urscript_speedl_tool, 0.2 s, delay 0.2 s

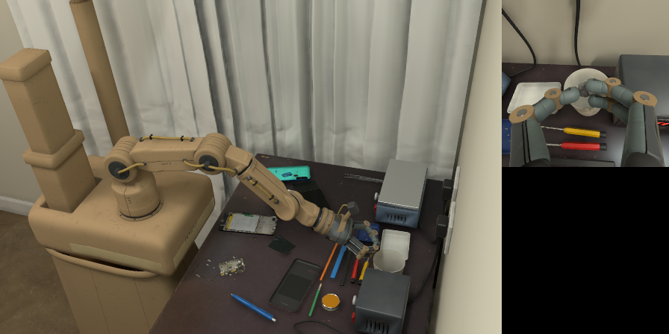R 210 934 879, 87 43 -23, -26 0 -97, 7, tips 0 -13 109, 10 7 110, -10 9 109. Camera 1788, -6 61 79, 100 9 0

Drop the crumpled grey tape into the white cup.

speedl(in_tool([0.002, -0.004, 0.009, -0.01, 0.06, 0.01]), a=5)
rq_move(255)
set_thumb([0.000, 0.000, 0.000])
set_index([0.000, 0.000, 0.000])
set_middle([0.000, 0.000, 0.000])
